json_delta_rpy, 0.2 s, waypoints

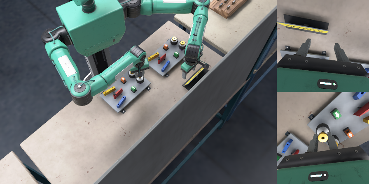R 389 113 980, 1 -1 -100, -23 -97 1, 28. L 538 360 1006, 0 0 -100, 28 -96 0, 70. Camera 1210 -255 2420, -44 19 -88, 48 87 -6

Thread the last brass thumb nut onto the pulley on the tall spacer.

{"right": {"position": {"x": 0.6, "y": 0.2, "z": -8.4}, "rotation": {"roll": 0.6, "pitch": 0.1, "yaw": 0.0}, "grip": 0.22}, "left": {"rotation": {"roll": 0.0, "pitch": 0.1, "yaw": -0.3}}}
